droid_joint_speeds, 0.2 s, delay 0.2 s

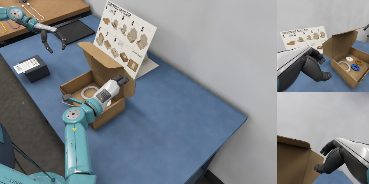R joints 43 54 -68 121 -35 -53 123, 541 -174 1034, 71 41 -57, 69 -29 66, 44, tips 15 18 124, 21 76 126, 4 77 125. L joints 64 67 -71 96 110 -36 8, 508 250 997, -13 -60 -79, -97 24 -2, 43, tips 15 -18 124, 21 -76 125, 4 -75 125. Torso joints 357. Base. Camera 219 -633 1597, 47 49 -73, 73 -68 0

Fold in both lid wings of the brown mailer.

[0.51, 0.28, -0.21, -0.51, 1.42, 1.10, -0.19, 0.55, 0.000, 0.000, 0.000, 0.000, 0.000, 0.000, 0.000, 0.000, 0.000, -0.07, -0.21, 0.10, -0.39, 0.26, 0.07, 0.22, 0.56, 0.000, 0.000, 0.000, 0.000, 0.000, 0.000, 0.000, 0.000, 0.000, 0.000, 0.000, 0.000, 0.00]
